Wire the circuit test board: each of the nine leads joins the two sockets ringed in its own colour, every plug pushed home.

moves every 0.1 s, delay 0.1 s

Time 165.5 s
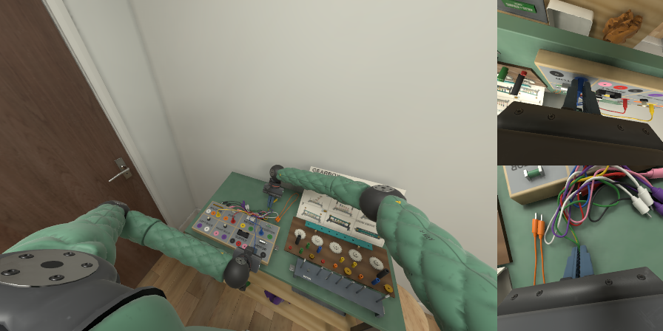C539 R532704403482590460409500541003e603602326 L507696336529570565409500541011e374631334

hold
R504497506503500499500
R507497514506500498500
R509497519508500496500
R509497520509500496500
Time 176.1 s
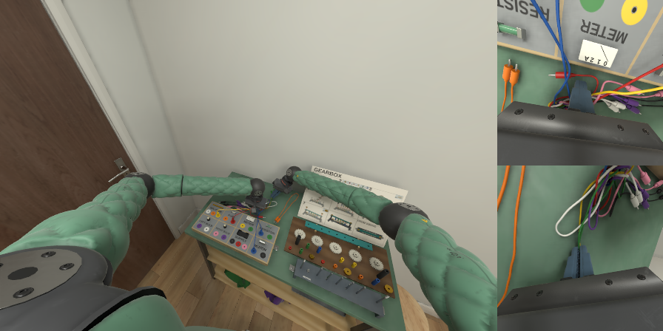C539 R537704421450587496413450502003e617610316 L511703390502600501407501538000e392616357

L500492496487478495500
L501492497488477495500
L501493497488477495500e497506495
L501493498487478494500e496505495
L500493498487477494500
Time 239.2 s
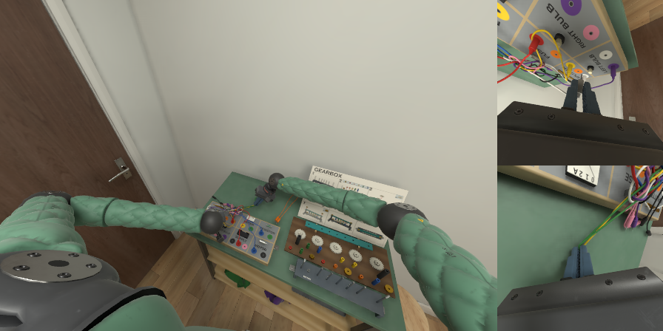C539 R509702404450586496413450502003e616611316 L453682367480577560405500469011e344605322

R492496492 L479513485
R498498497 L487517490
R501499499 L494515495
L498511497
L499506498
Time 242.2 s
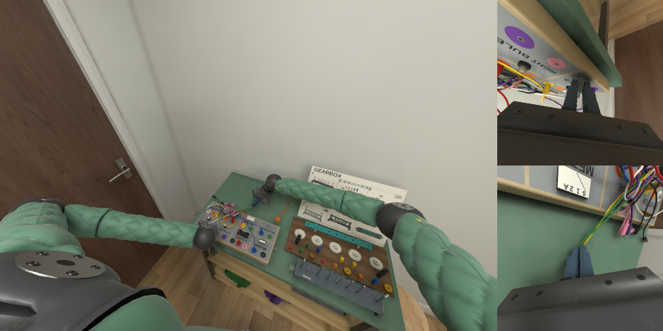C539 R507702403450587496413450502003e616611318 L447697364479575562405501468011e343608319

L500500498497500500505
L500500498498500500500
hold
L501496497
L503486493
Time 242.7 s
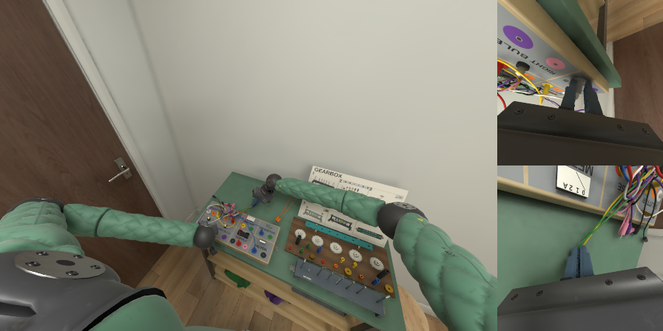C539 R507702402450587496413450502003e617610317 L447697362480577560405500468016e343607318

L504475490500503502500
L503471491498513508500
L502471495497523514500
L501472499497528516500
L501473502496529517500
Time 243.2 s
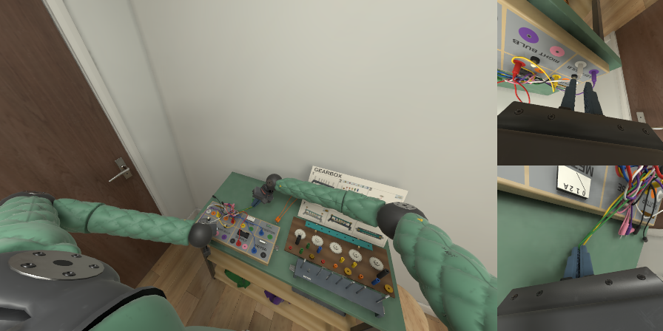C539 R507702402450587496413450502003e616611317 L448685360484577562401485492016e340601318

L501474506496529517500
L502475510497529517500e494475504
L503477514497529518500e495477505
L505480517497529517500
L506483520496529517500
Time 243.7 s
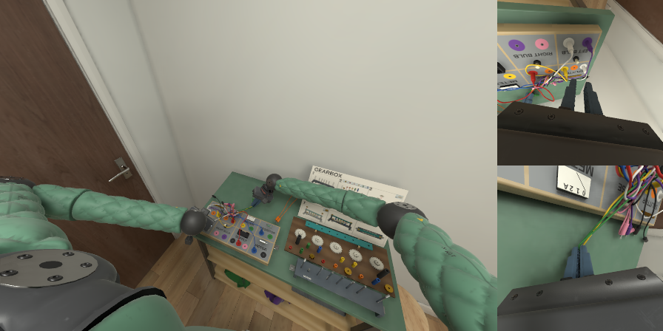C539 R507701402450587496413450502003e617611317 L449672365493577563422457545016e336587319

L505486522496529517508
L506488523497529517500
L507490524497529518500
L508494524496529517500
L508496525496529517500
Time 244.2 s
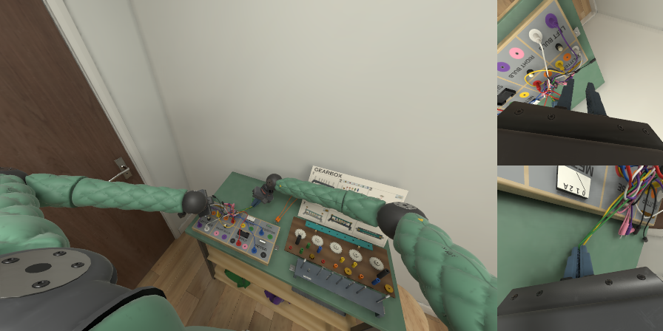C539 R507701402450587496413450502003e617610317 L452666378501581558474444578024e335580321

L508497525497529517500
L508499525497530517500e511500515
L508502524497529517500e512501517
L508504524497529517500e515503519
L509507522497529517500
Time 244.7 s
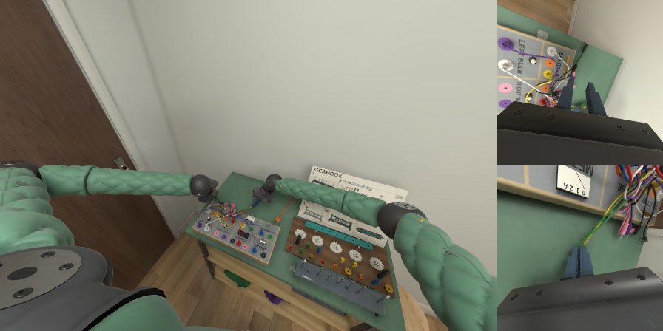C539 R507702402450587496413450502003e617610317 L456667394505587550543453577024e340580329

L508509521497529517500
L508513518497529517500
L507517516496529518500
L506519512497528517500
L504522508497529517500
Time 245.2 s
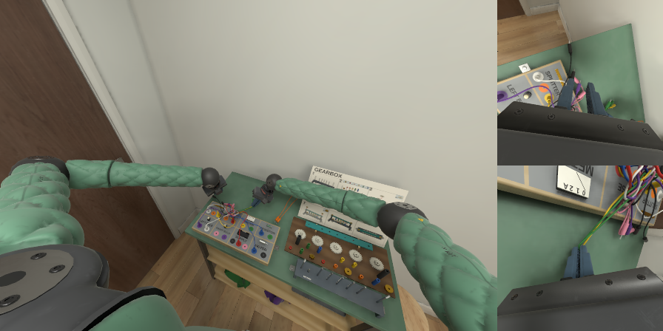C539 R507702402450587496413450502003e617610316 L460675404501591542585477547024e347582336

L503525505497527516500
L503528503497524514500
L502530501498514509500e518511514
L501527499500505503500e514510510
L500516498e508508505
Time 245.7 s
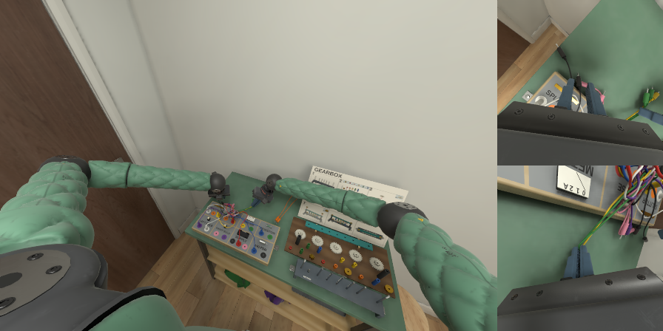C539 R507702402450587496413450502003e617610316 L461691407495593538599501510024e355587343

Le506507503
hold
L501498498
hold
hold
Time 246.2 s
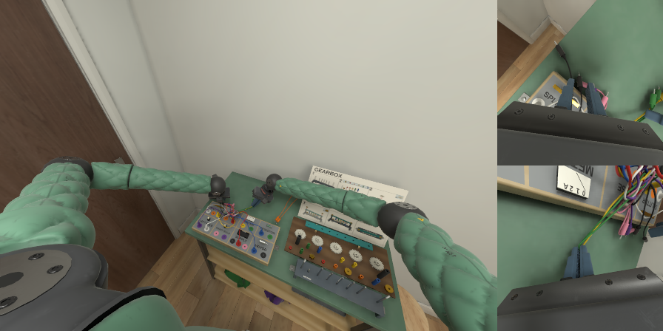C539 R507701402450587496413450502003e617610316 L461693407496592538600500510024e356588344

hold
L502503501495497499494
L503508503491494499500
L503513503491494499500
L502515502493496499500
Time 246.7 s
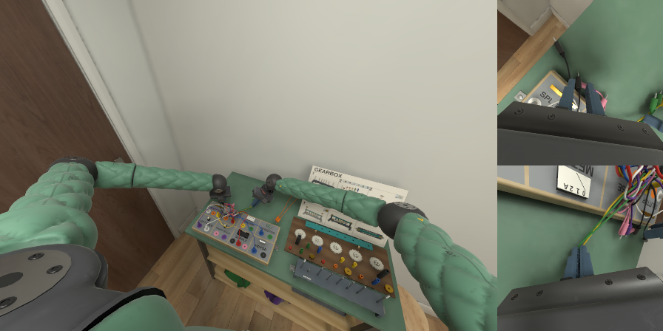C539 R507701402450587496413450502003e617610316 L462696408495595530599500515018e358589345

L502514501496498499500
L501511499
L500506498
hold
hold
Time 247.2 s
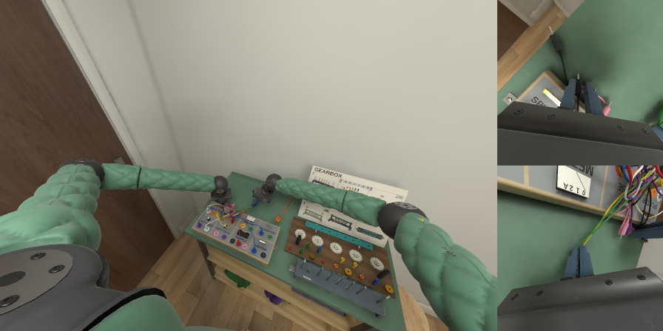C539 R507701402450587496413450502003e617610316 L462703408495597525598500518018e361592347

L500498499500500500482
hold
hold
hold
hold
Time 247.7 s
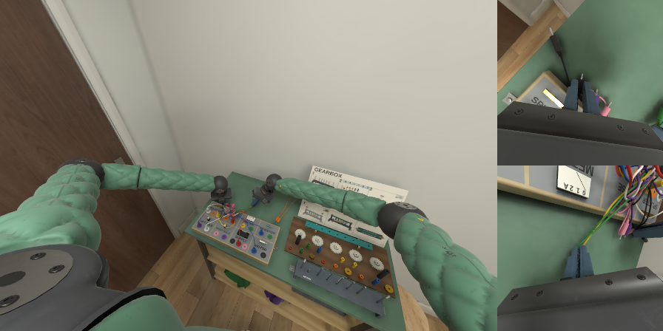C539 R507701402450587496413450502003e617610316 L462703408496597525598500518011e361592347

hold
hold
hold
L501487497499496498500
L500475495498491494500
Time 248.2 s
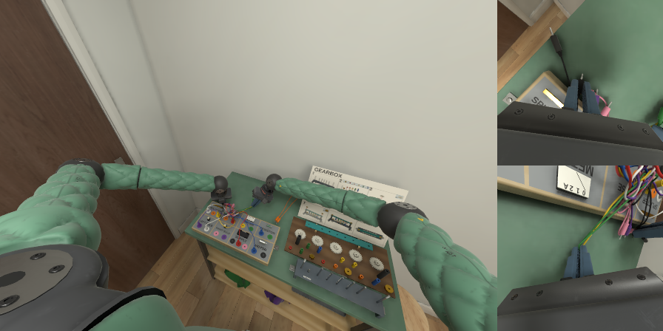C539 R507701402450587496413450502003e617610316 L462702408496597525598500519011e361592347

L499469492496483488500
L500468486493476483500
L501469480492473481500
L502473475492472481500e479488482
L503478471492472481500
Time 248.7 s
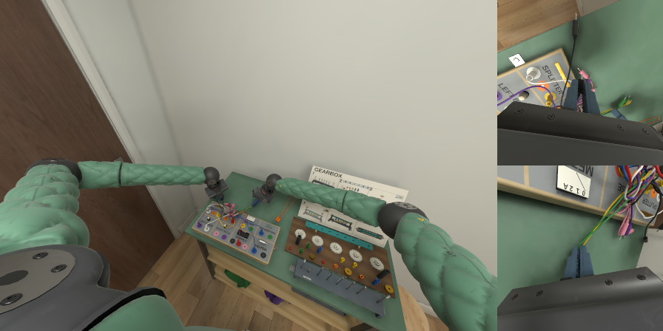C539 R507701402450587496413450502003e617610316 L462687402514598517580479556011e351586339

L505481468492472480500
L507486466493473480500
L508489465493473481500
L509493464492473481500
L510495464492473480500
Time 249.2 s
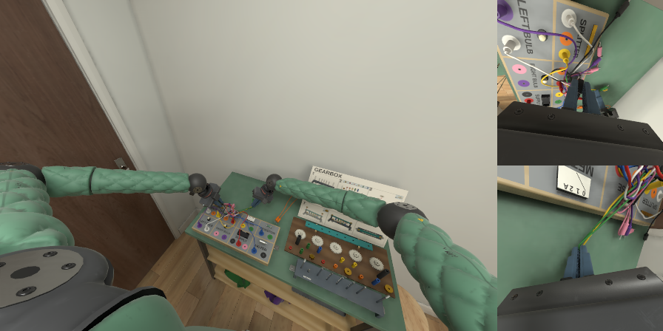C539 R507702402450587496413450502003e617610316 L465679384540590518530469590011e339580326

L511497467493475481500
L512499468494476483500
L512500470494477484500
L511501472494479485500
L511501474494480486500
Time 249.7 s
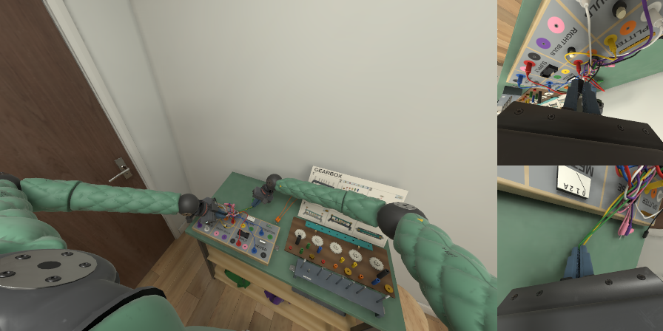C539 R507702402450587496413450502003e617611317 L471679368557576531477479595011e333580316

L511502475495481487500
L512503476495481487500e501520493
L513504476495483488500e503523494
L515507473497487491500e505528494
L515512472498492494500e507530494
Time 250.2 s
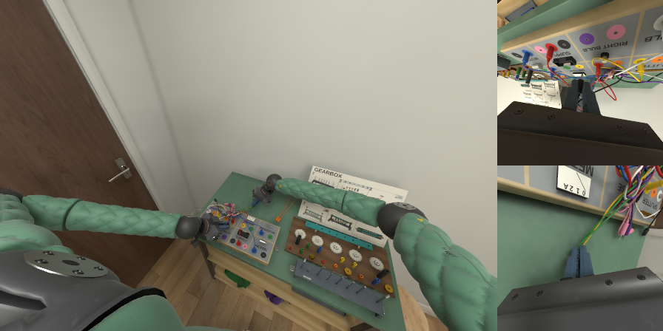C539 R507702402450587496413450502003e617610317 L477681355561566544444497583011e332590311

L512517478e508527496
L508519486e508521499
L504515493500500500500
L501509498
L500505499
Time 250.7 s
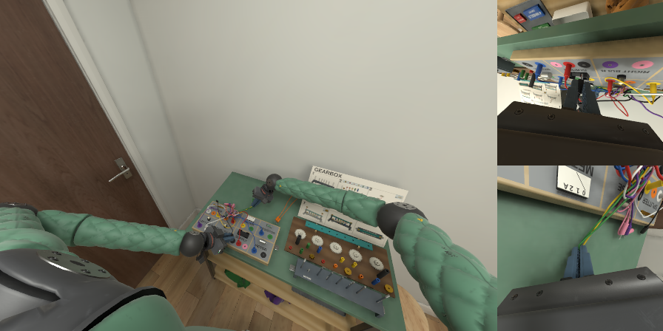C539 R507702402450587496413450502003e617611317 L482690348561564546439500580011e335602308

L500502498
L500500498
hold
hold
L501499499501500497500
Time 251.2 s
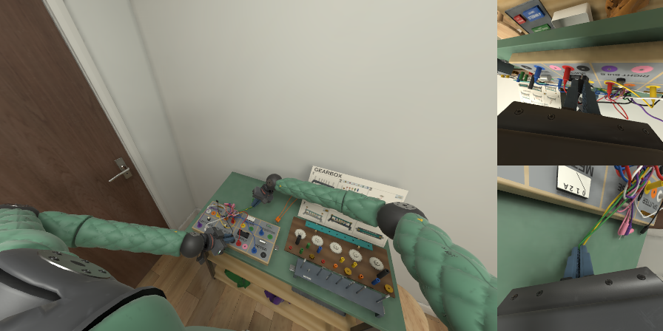C539 R507702402450587496413450502003e617611317 L482691348561564546439500580011e335603308

L501499498502500495500
L500501497
L500503498501500499500
L501504499
L501503499
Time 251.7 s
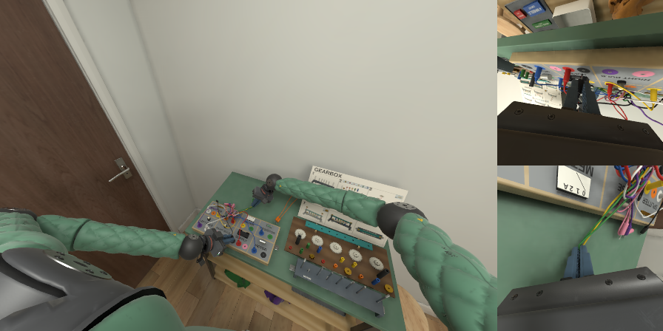C539 R507701402450587496413450502003e617611317 L482693347564560548439502580011e334604306

L500503499
L500504498
L500503498
hold
hold
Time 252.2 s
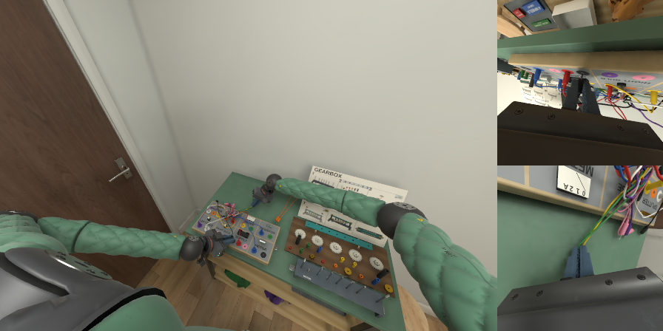C539 R507702403450587496413450502003e617611317 L482694348565559548439501580011e335606305

hold
hold
hold
L500499498500500501500
L501496499
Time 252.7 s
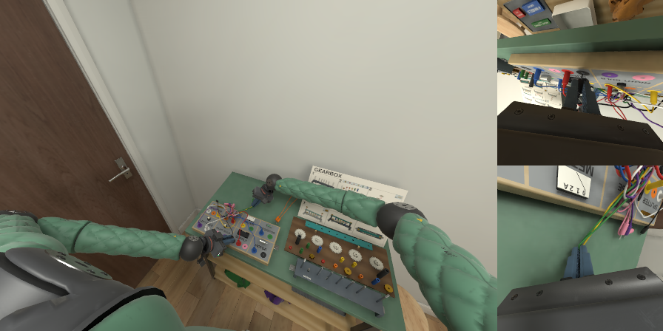C539 R507702403450587496413450502003e616611317 L482694348565559548439501580011e335606305

L501494499495500506500
L500493499492500510500
L500495498494500508500
hold
hold
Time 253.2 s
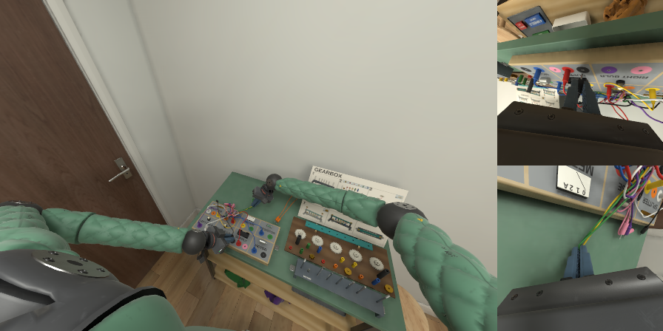C539 R507702402450587496413450502003e616611317 L482692347558569543439501579011e336602310

hold
L500499498
hold
hold
hold
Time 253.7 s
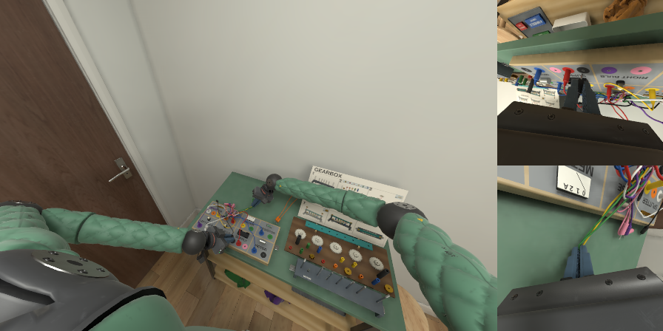C539 R507701402450587496413450502003e617611317 L482692347558569543439501579011e336602310

hold
hold
L501501499
L501504499
L500505499
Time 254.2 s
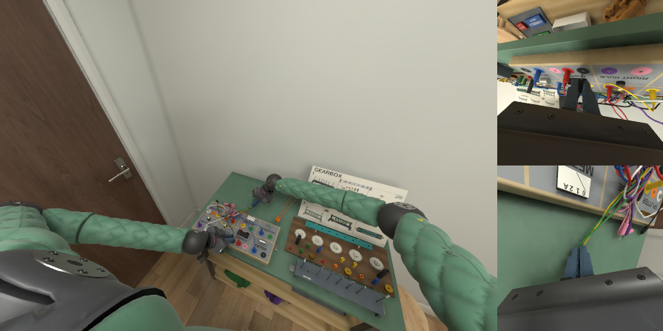C539 R507701402450587496413450502003e617611317 L482693347558569543439501579011e336603310

L500505499
hold
hold
hold
hold
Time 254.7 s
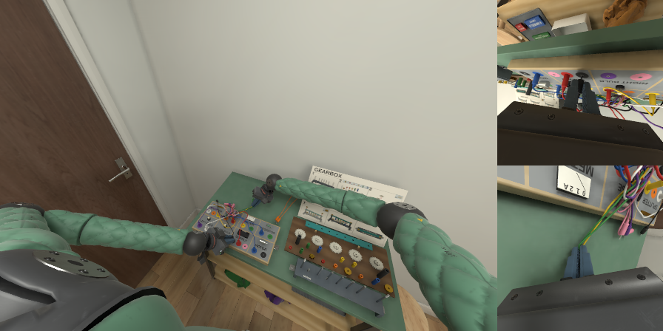C539 R507702403450587496413450502003e617611317 L482695348558569543439502579011e337604310

L501504499
L501509499
L501511500
L501511500
hold
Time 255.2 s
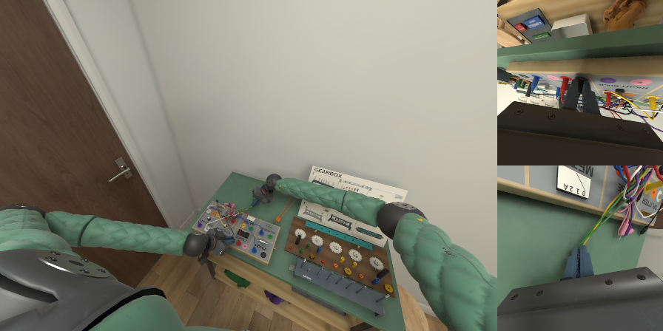C539 R507701403450587496413450502003e617611317 L482697348558569543439502579011e337605310

hold
L502508499
L502509499
hold
L501509499
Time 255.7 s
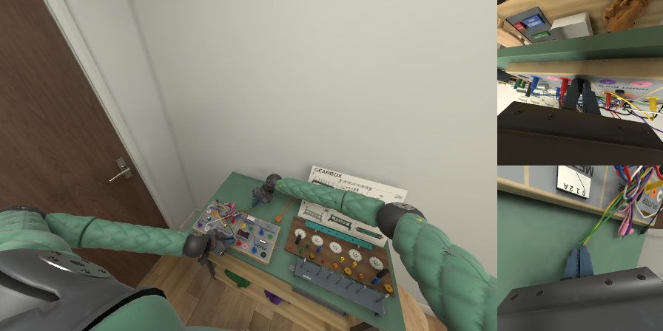C539 R507702403450587496413450502003e616611318 L482697348559568544439501579011e337606309

hold
hold
L501504499
L500500498498500502510
L500500498498500502505
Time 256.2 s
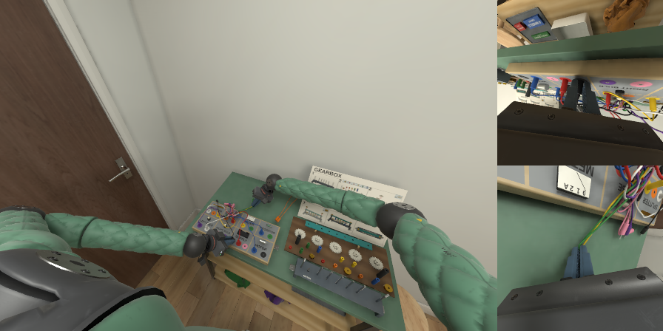C539 R507702403450587496413450502003e616611318 L482697348559568544439501579011e337606309

hold
hold
L501498497
hold
L500496498
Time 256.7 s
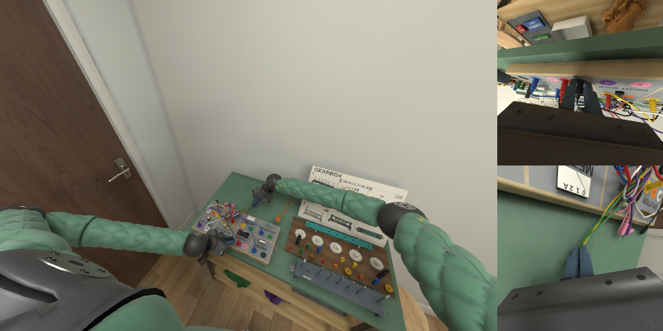C539 R507701402450587496413450502003e617610317 L482697347558570543439502579016e337606309

L495487495e496487504
L491475493501502501500e491476503
L491466496504510508500e490472503
L494461499506519515500e493472506
L497460507507524518500e495477507
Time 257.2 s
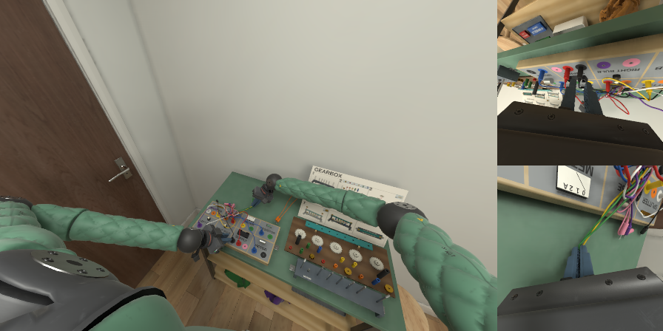C539 R507701402450587496413450502003e617610317 L478686346556573539448494585016e334597310

L498464514507524518500e500486508
L499469521508525518500e504490513
L498474528508526519500e509493519
L497479534508526520500
L497484537508526519500
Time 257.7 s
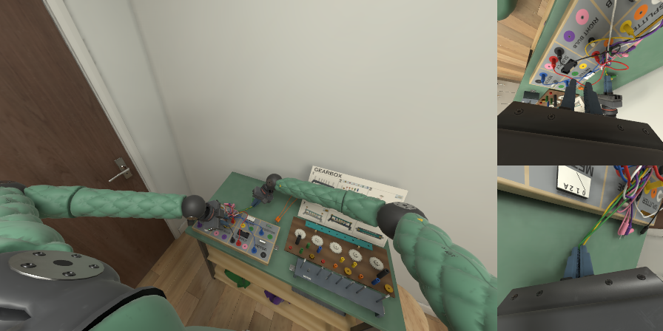C539 R507701402450587496413450502003e617611317 L476668359541587526504470595016e335587318

L497488540509527520500
L497493541509527520507
L496497541509527520500
L496500541509527521500
L496504540509526521500
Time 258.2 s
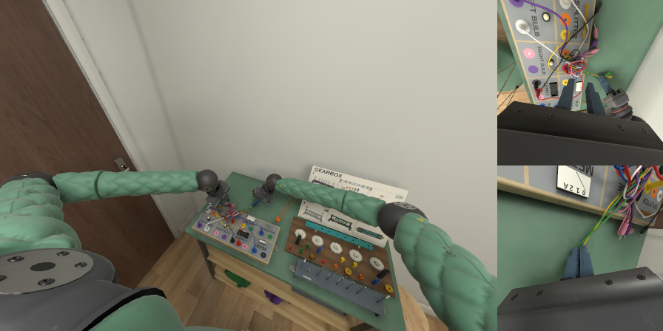C539 R507701402450587496413450502003e617610317 L474666380522595524556468576023e342590327

L496509538509526520500
L496516536509527520500
L497523530509526520500
L499531522509525519500
L500538514508523517500
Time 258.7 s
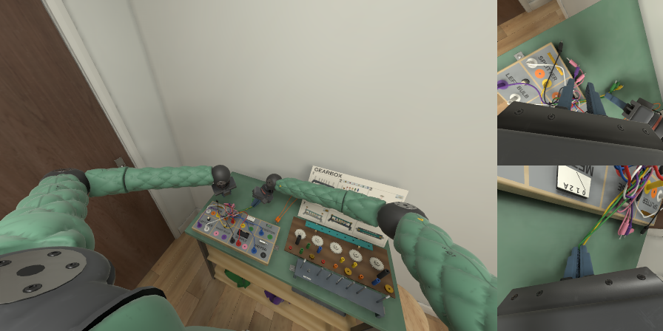C539 R507701402450587496413450502003e616610316 L471675400500594533593488535023e354596338

L500539507506516512500e519516510
L500534502503507505500
L500522499
L500510497
hold
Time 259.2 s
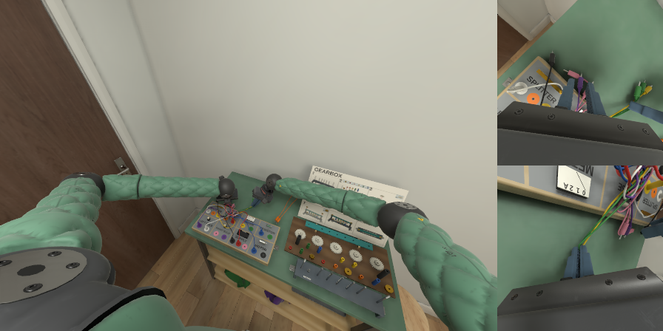C539 R507701402450587496413450502003e616610316 L471692403494592540599500516023e360603341

hold
hold
L502504501501498501494
L503510503502497501500
L503514502
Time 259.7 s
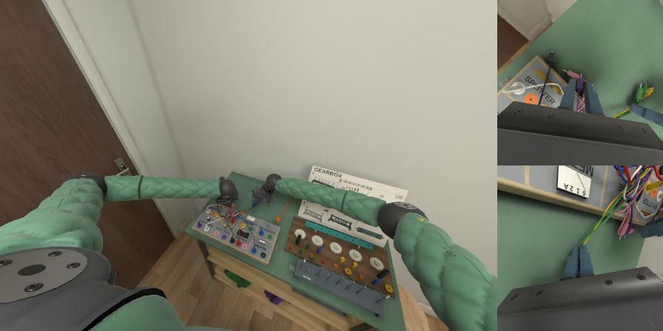C539 R507701402450587496413450502003e617610316 L472694403493591541598500517017e361604342

L502516501501499500500
L501514499
L501509499
L500503499
hold
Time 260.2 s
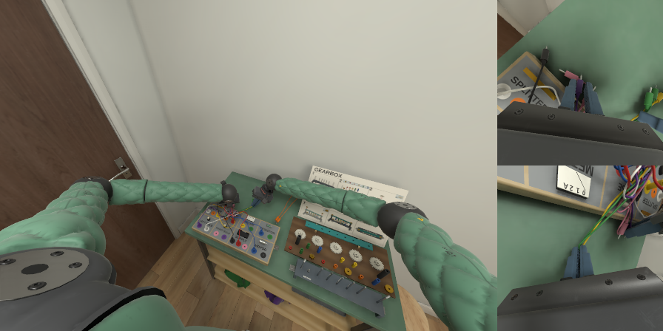C539 R507701402450587496413450502003e616610316 L472701404492591542598500519017e364608342

hold
L501498499500500500483
hold
hold
hold
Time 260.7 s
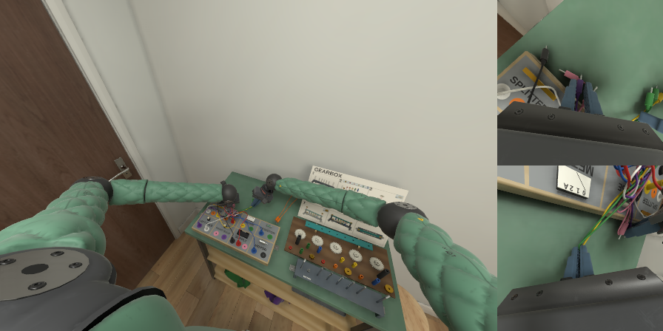C539 R507701402450587496413450502003e616610316 L472701404492591541598500519011e364608342

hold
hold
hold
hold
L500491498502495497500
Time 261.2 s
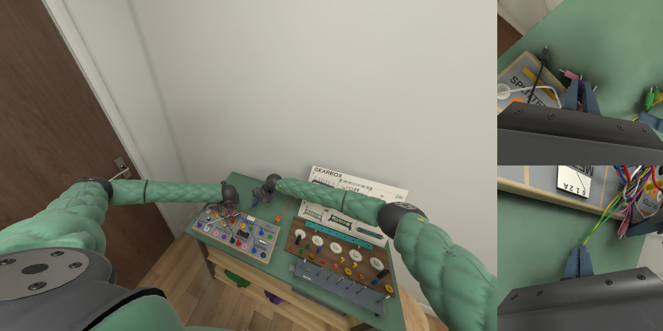C539 R507701402450587496413450502003e616610316 L472701404492591541598500519011e364608342

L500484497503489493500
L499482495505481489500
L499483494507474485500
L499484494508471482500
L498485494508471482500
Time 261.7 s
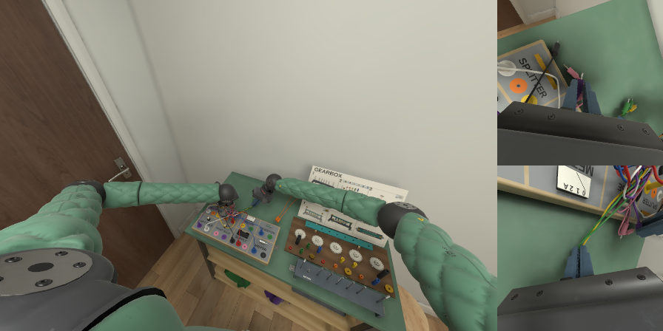C539 R507701402450587496413450502003e616610316 L472694403495588547585479549012e360609338

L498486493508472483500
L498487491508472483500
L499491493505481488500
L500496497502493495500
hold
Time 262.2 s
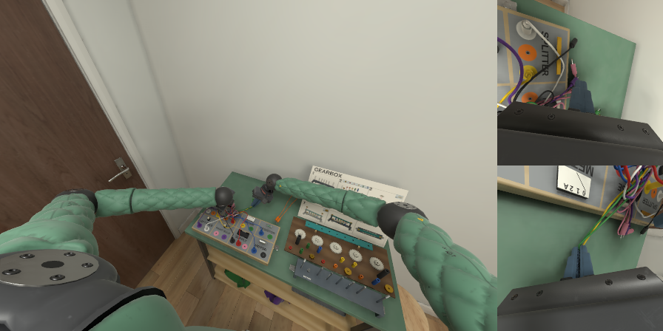C539 R507701402450587496413450502003e617610317 L471688400496583556547452574000e356613331

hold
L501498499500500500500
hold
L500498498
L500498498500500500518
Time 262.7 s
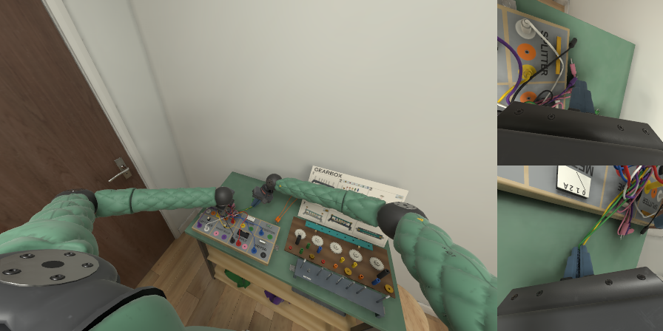C539 R507701402450587496413450502003e616610316 L471688400496583556547452574000e356612331

L501499499499504502500
L501501501498510506500
L501502502496515510500
L502503502494520513500
L502504501494523515500
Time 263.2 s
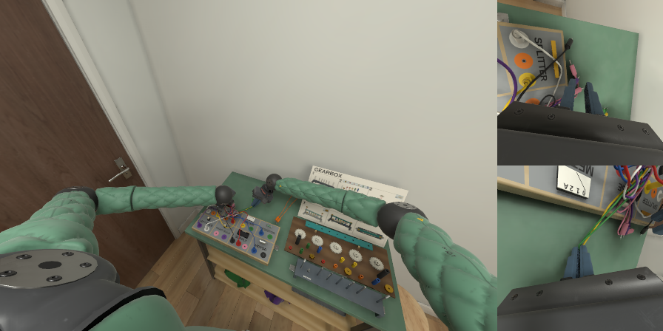C539 R507701402450587496413450502003e616610317 L471689401496585552564462567018e357611333

L502504501494523515500
L502504501493523515500
L502504501493523515500
L502503500494520513500
L502503499496517511500
